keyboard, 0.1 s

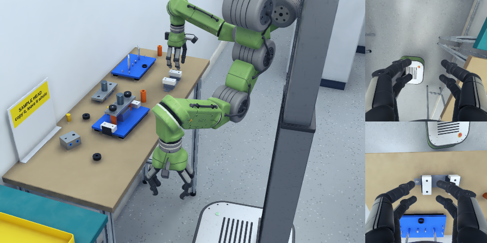R -8 873 1699, 0 100 0, -32 0 -95, 43, tips 18 -30 147, 18 29 146, -18 29 146, -18 -29 146. L -18 850 892, 0 100 0, -99 0 17, 60, tips 18 38 147, 18 -38 147, -18 -38 147, -18 38 147. Base. Camera 1836, 1 57 82, 100 -2 0

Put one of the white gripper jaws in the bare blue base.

R> a1 f3
